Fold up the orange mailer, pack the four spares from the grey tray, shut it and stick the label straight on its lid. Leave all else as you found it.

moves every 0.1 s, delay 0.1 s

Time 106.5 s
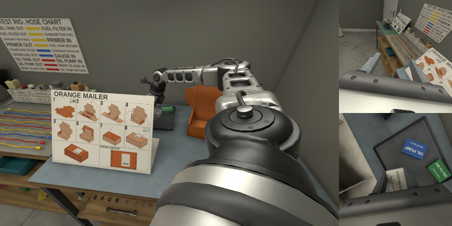C536 R476604399468594513536499593043e549537348 L391540277426534558561499579080e410573199 E438536

R546491495500498500500
R546491495500498500500
R546491494500498500500e531491480
R546491493500498499500
R545493490
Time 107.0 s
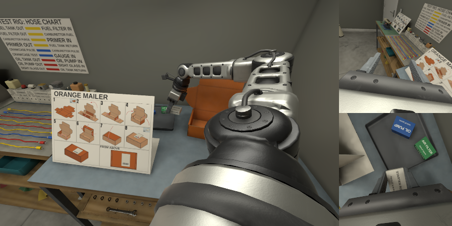C536 R501599396467594512532500595043e567531338 L391540277426534558561499579080e410573199 E438536

R545497487499498500500
R545500486499498500500
R544503487500498500500
R541511487
R536516488
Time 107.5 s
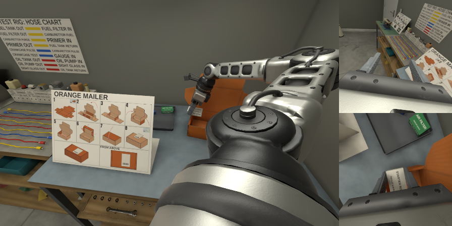C536 R526598389467594510529500596043e581526324 L391541277426534558561499579080e410573199 E438536

R522511493
hold
R500501500
hold
R500503500
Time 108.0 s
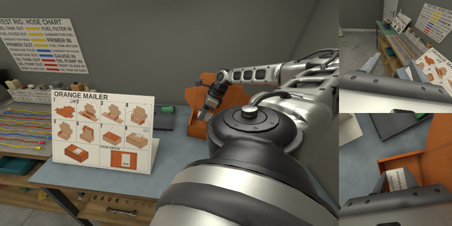C536 R536602386467594510529500596043e585526319 L391541277426534558561499579080e410573199 E438536

R499517501
R497532503500501500500
R498538502
R500535501
R500527500
